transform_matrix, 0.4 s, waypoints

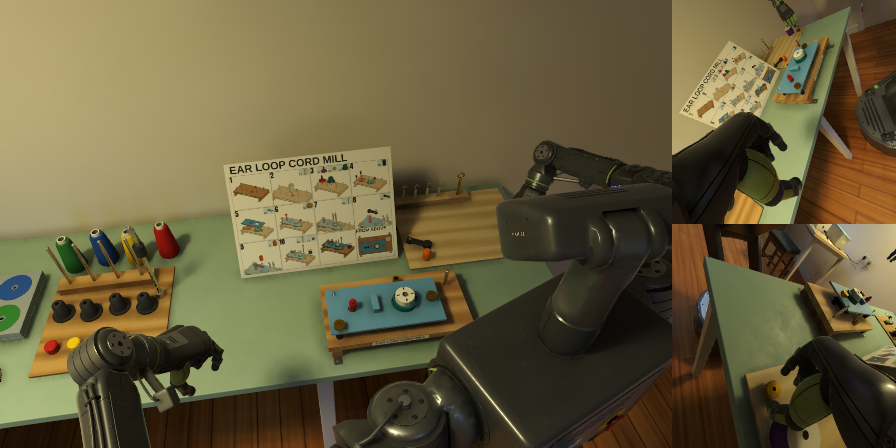R 415 -436 804, 0 0 -100, -40 91 0, 23, tips 15 20 124, 15 73 125, 6 44 74, -10 40 66, -22 39 59. L 331 431 996, -1 -1 -100, -40 92 0, 25, tips 15 -19 125, 15 -74 125, 7 -44 74, -10 -41 66, -21 -39 60. Base. Camera -144 405 1770, 63 -32 -71, -48 -88 -3
right matrix: -0.915 -0.404 -0.002 0.415 -0.404 0.915 -0.001 -0.436 0.003 0.000 -1.000 0.804; gripper: 0.023; thumb: 0.015 0.020 0.124; index: 0.015 0.073 0.125; middle: 0.006 0.044 0.074; ring: -0.010 0.040 0.066; little: -0.022 0.039 0.059
left matrix: -0.915 -0.402 -0.009 0.331 -0.402 0.915 -0.006 0.431 0.011 -0.002 -1.000 0.996; gripper: 0.025; thumb: 0.015 -0.019 0.125; index: 0.015 -0.074 0.125; middle: 0.007 -0.044 0.074; ring: -0.010 -0.041 0.066; little: -0.021 -0.039 0.060
base: 0.000 0.000 0.000

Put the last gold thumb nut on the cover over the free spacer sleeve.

right matrix: -0.915 -0.404 0.002 0.415 -0.404 0.915 0.003 -0.437 -0.003 0.001 -1.000 0.782; gripper: 0.014; thumb: 0.015 0.027 0.124; index: 0.015 0.065 0.125; ring: -0.010 0.041 0.066; little: -0.021 0.039 0.059
left thumb: 0.015 -0.019 0.124; ring: -0.010 -0.040 0.065; little: -0.022 -0.039 0.059
